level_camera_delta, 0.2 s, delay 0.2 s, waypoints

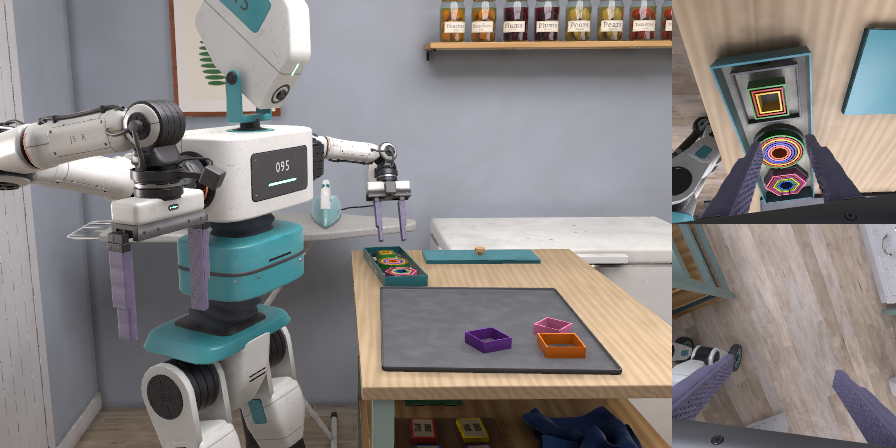R -234 322 931, 0 100 0, -50 0 -87, 128. L 162 475 2055, 7 89 -44, 99 0 15, 55. Base. Camera 1418, 0 21 98, 100 1 0

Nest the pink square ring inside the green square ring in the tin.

R501500500 L554495394500487500514 B499500500
